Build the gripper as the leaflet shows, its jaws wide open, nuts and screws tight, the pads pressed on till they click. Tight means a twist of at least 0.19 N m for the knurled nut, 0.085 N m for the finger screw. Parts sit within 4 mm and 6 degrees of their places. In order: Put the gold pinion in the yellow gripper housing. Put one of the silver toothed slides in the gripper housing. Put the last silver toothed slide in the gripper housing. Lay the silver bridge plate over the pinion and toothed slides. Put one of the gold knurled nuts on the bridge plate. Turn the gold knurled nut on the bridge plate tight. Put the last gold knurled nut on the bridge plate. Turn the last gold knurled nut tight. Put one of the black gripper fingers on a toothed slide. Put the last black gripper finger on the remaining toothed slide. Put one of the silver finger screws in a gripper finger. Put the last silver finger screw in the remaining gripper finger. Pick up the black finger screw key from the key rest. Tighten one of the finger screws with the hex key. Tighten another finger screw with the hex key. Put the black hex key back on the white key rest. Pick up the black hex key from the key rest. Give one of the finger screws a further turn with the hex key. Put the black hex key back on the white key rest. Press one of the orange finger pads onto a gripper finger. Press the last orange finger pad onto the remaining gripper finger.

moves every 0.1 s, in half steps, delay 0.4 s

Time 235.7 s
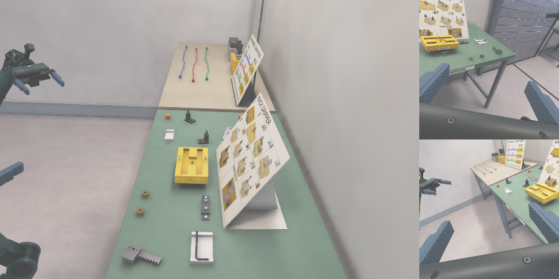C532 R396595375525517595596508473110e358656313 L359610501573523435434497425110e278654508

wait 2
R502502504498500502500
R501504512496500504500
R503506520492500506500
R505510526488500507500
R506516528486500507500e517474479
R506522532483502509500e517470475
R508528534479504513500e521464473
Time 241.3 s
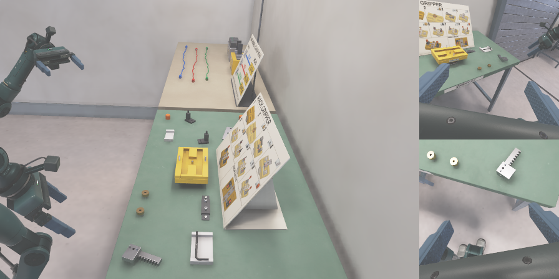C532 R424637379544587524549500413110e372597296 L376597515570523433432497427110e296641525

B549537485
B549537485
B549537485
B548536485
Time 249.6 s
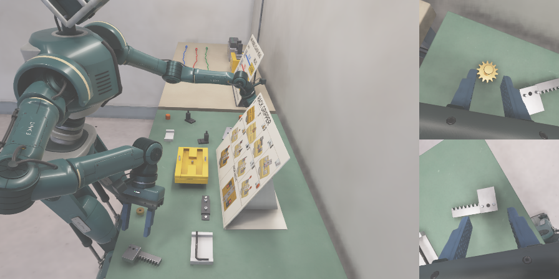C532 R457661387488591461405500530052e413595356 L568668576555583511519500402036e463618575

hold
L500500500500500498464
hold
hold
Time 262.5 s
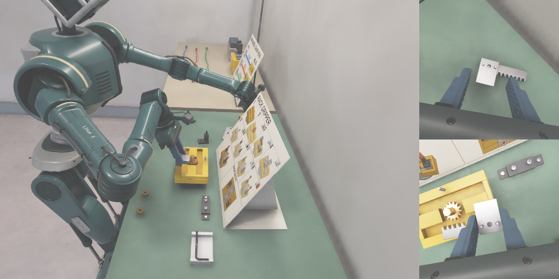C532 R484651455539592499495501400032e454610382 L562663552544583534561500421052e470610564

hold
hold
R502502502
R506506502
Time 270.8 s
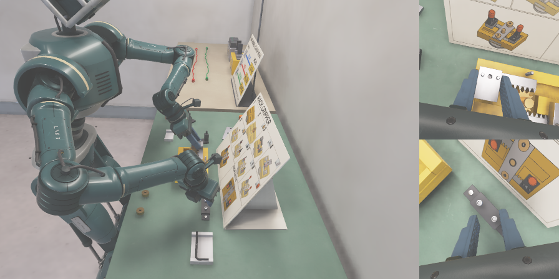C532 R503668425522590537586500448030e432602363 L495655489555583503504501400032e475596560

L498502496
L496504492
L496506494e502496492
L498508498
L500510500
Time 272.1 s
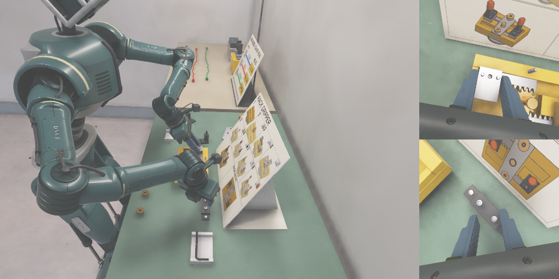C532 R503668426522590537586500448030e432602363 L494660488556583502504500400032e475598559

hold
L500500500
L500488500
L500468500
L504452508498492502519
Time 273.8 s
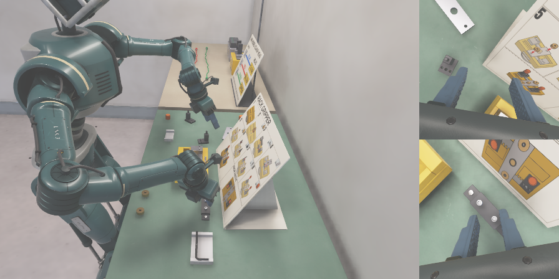C532 R503668425522590537586500448030e432602363 L508644512539591514549493413062e470591576

L535534564500464504500
L534542560500464504500
L532550556502464504500
L526556548504466504500
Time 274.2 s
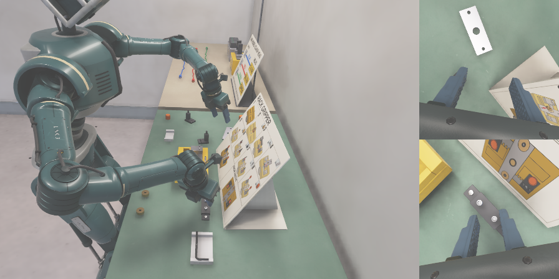C532 R503668425522590537586500448030e432602363 L517647527528594521572494430062e468592582

L518562538504466502500
L512560526504470500500
L506550516502476500500
L502532506502486500500
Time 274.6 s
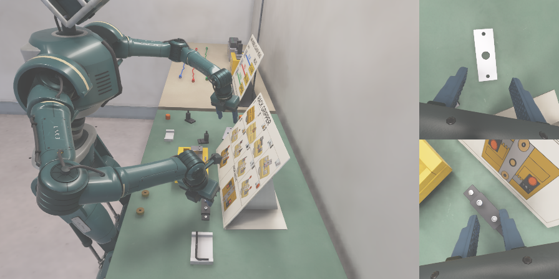C532 R503668425522590537586500448030e432602363 L525656541517595527588497453062e467596582

hold
L500502500
hold
hold
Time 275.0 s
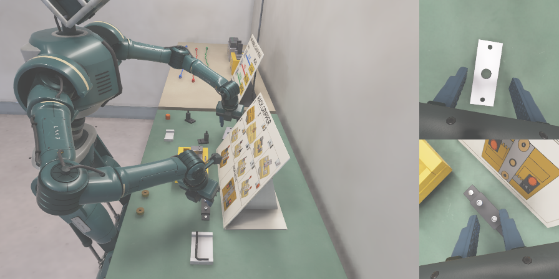C532 R503668425522590537586500448030e432602363 L528670547508594533597500476062e468603577

L498510500500498500500
L496522502500496500500
L498528506500496500500
L500526508
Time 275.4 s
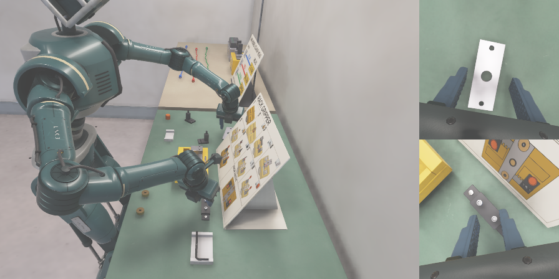C532 R503668425522590537586500448030e432602363 L528671547508594533597500477062e468603577

L500516506
hold
hold
L500500500500500500460
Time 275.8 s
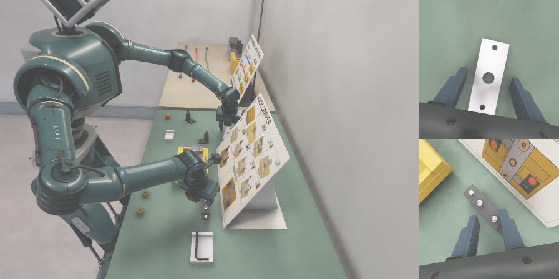C532 R503668425522590537586500448030e432602363 L527675548507594533598500479062e468605576

L500500500500500500460
L500500500500500500460
L500500500500500500460
L500500500500500500460
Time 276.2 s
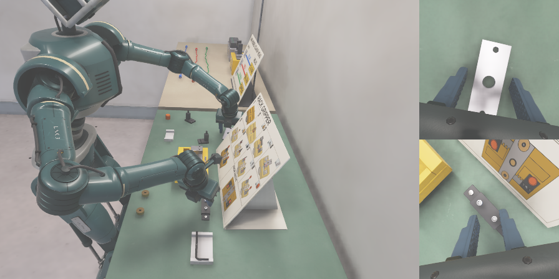C532 R503668425522590537586500448030e432602363 L527677549507594534598500479062e467606576

L500500500500500500490
L500500500500500500490
L500500500500500500490
hold
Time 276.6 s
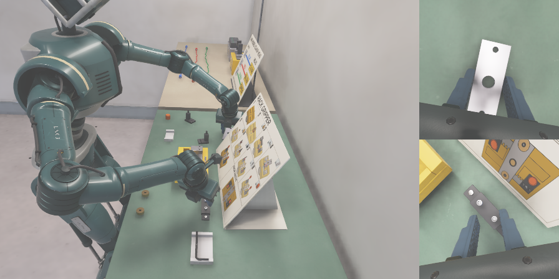C532 R503668425522590537586500448030e432602363 L527677549507594534598500479041e467606576

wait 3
L496480498498504500500
L490460496498512502500
L482442486496522502500
L472432474496530504500
L466432458496534504500
L464438446496534504500
L465446438496534504500
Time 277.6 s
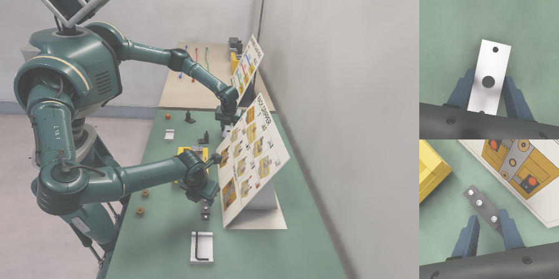C532 R503668426522590537586500448030e432602363 L526671548509594532596500472041e466603581

L465456430496536504500e510476490
L463464422498536502500
L463470420498536500500
L465476418498536500500
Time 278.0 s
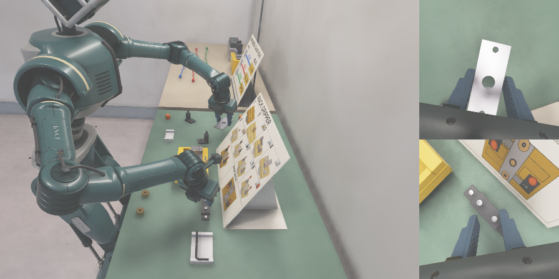C532 R503668426522590537586500448030e432602363 L519658540514595526587500451041e466598584

L465482416498536500500
L465488414498536500500
L467492414500536498500
L467496414500536496500
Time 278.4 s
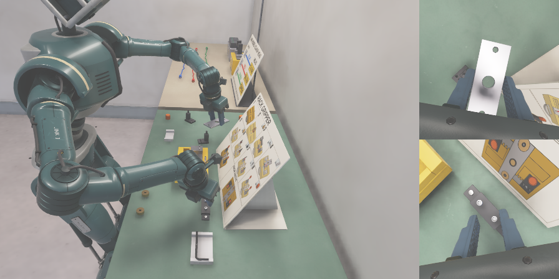C532 R503668425522590537586500448030e432602363 L511649523520596520571500429041e469594580

L467500414500536496500
L467504414502536496500
L467510416502536496500
L469516418502534496500
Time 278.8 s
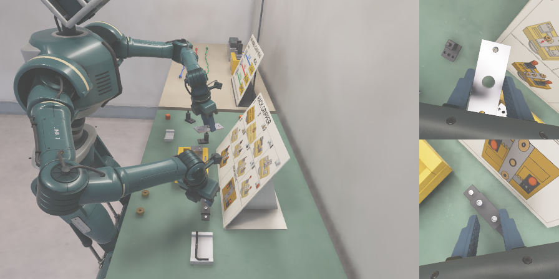C532 R503668425522590537586500448030e432602363 L503646504525596513548499412041e473593570

L471522426502532494500
L478526448500524496500
L486524470500514498500
L494516488500506498500
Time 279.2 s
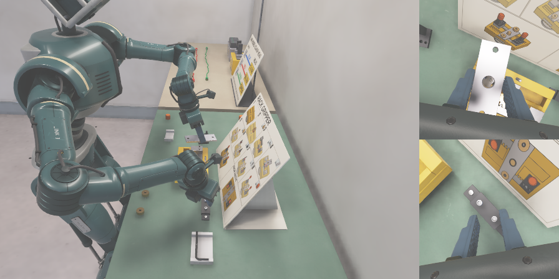C532 R503668425522590537586500448030e432602363 L495648483532595505519499402041e476595553

hold
hold
hold
L498504500500502500500
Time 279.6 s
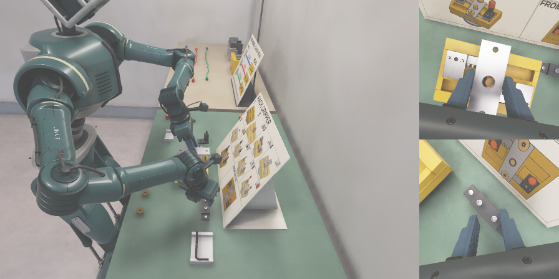C532 R503668426522590537586500448030e432602363 L491653473535594501504500400041e476597546

L496508498
L498512500
L500512500
L500510500
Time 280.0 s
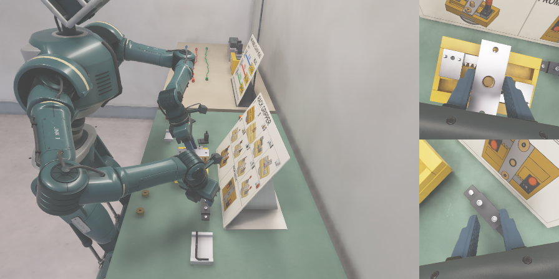C532 R503668426522590537586500448030e432602363 L491653473535594501503500400041e476597546

L500510500e500498498
L500514500
L500518500
L498518500
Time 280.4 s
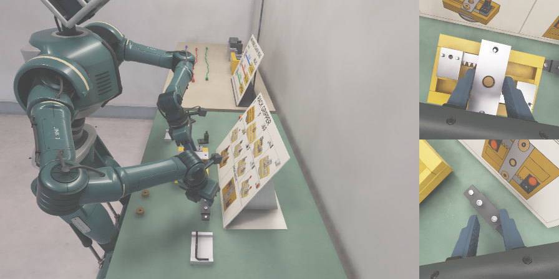C532 R503668425522590537586500448030e432602363 L490656473535594501503500400041e476598546

L500516500
L500510500
hold
hold
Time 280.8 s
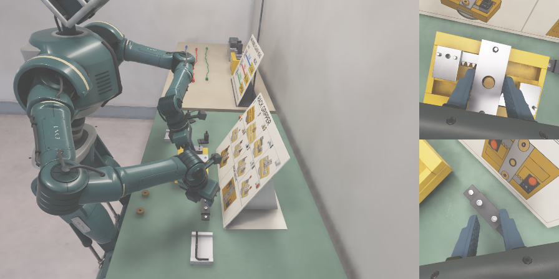C532 R503668425522590537586500448030e432602363 L490659473535594501503500400041e476599546

L500502500500500500514
L500502500502500500512
hold
hold
L500492492
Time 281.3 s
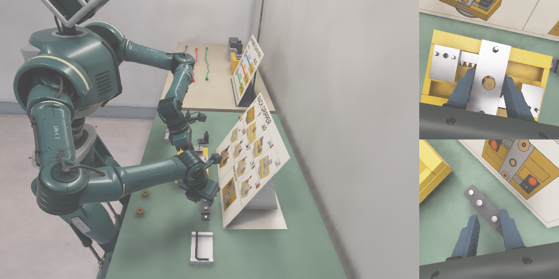C532 R503668426522590537586500448030e432602363 L490661472535594500503499400041e475600546

L500474492498502500500
L492456488496510502500
L480458488498520504500
L470464482500530504491
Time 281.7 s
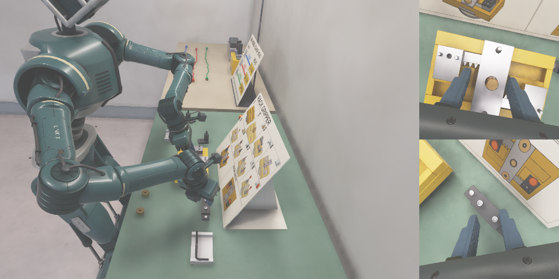C532 R503668426522590536586500449030e432602363 L490661473535594502503501400052e475600546

L460470476500534504500
L456478472498534502500
L454484472496536502500
L452492472498536502500
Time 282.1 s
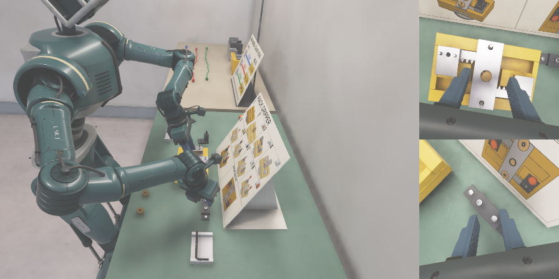C532 R503668425522590537586500448030e432602363 L488654471534594498495499400053e476596547

L452498470498534500500
L452504468496534500500
L452510470496536500500
L454516470496536498500
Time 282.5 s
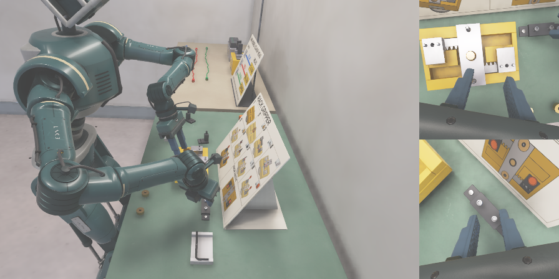C532 R503668425522590537586500448030e432602363 L479648465530594487468497405044e476594546

L456520470496534496500
L458526470494534496500
L462530472494534496500
L466536474494534494500
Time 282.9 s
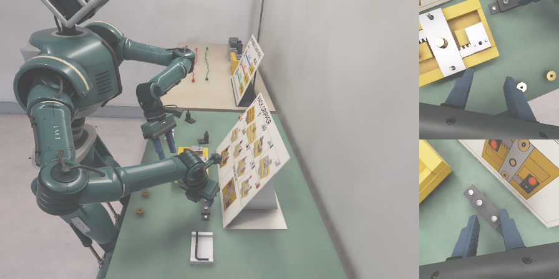C532 R503668425522590537586500448030e432602363 L468649459526594478444496417044e476595542

L468540476494534492500
L474542478494534492500
L480542480494534492500e496514494
L484540484494528494500e496512496
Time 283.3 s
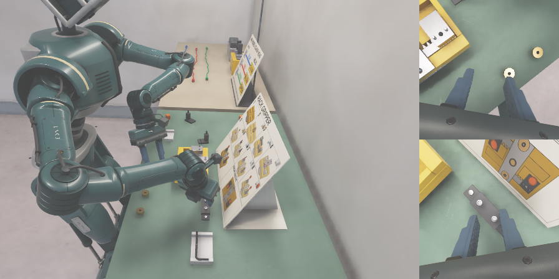C532 R503668426522590537586500448030e432602363 L458655451522592466422495437044e475599538

L490532488494520494500
L494518494496514496500
L498508498
hold
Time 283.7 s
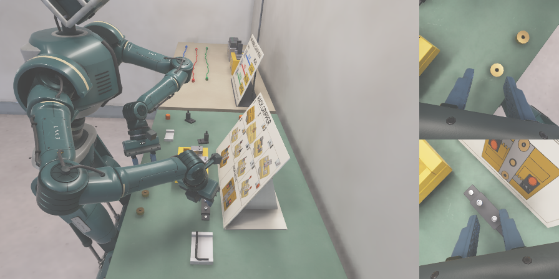C532 R503668426522590537586500448030e432602363 L453663447518589458410498457044e474602537

hold
hold
L500512492500496500500
L500526482500494500500
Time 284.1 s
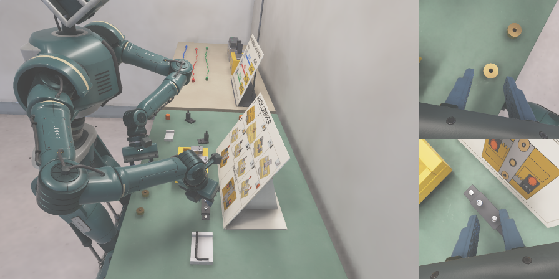C532 R503668425522590537586500448030e432602363 L452668445516587454406500467044e474604536

L502532478
L504530482500498500500
L504518490
hold
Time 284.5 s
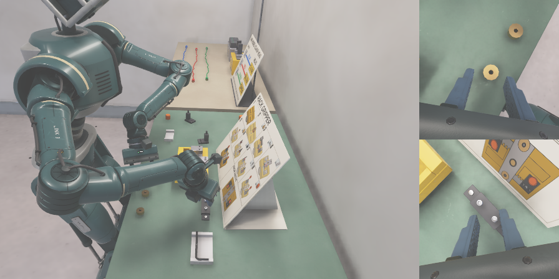C532 R503668426522590537586500448030e432602363 L452671443517587454406500465044e473606534

L500500500
L500500500500500498460
L500500500500500498460
L498500500500500500460
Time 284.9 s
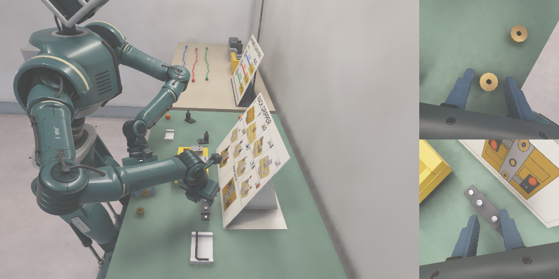C532 R503668426522590537586500448030e432602363 L453675441517587455407500464044e471609532

L500500502500500502465
hold
L500500500
hold
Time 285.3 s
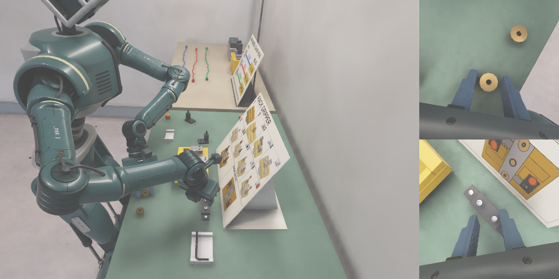C532 R503668425522590537586500448030e432602363 L453675441518587455407501464030e471609532

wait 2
L504482504500496500500
L510460510500494500500
L522440522500490500500e516460522
L534430538500484500500
